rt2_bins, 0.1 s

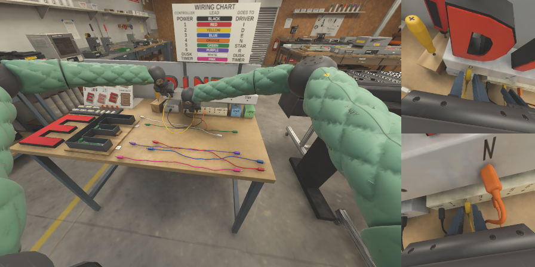R 953 171 920, 65 0 -76, 0 -100 0, 21. L 955 335 1016, 64 0 -77, 1 -100 0, 21. Base. Head 8 38. Camera 152 17 1371, 77 11 -63, 14 -99 0

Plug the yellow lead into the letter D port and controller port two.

0 117 127 141 128 128 127 207 122 129 134 128 128 128 207 128 128 128 128 128
